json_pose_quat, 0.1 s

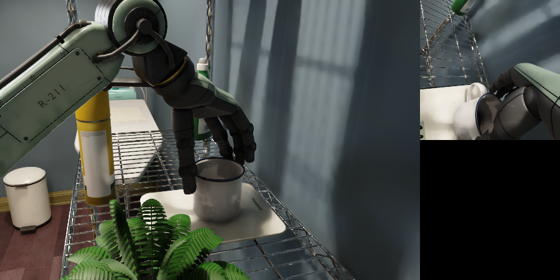R 182 -746 94, -23 -16 -96, 55 -84 1, 108, tips 20 -9 149, 27 118 150, 5 119 150, -16 119 146. Camera -269 -542 329, 86 -38 -35, -39 -92 3
{"arm": {"position": [0.182, -0.746, 0.094], "rotation": [0.043, 0.949, 0.282, -0.135], "gripper": 0.108, "thumb": [0.020, -0.009, 0.149], "index": [0.027, 0.118, 0.150], "middle": [0.005, 0.119, 0.150], "ring": [-0.016, 0.119, 0.146]}}

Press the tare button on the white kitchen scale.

{"arm": {"position": [0.186, -0.721, 0.123], "rotation": [0.069, 0.938, 0.292, -0.173], "gripper": 0.107, "thumb": [0.020, -0.007, 0.149]}}
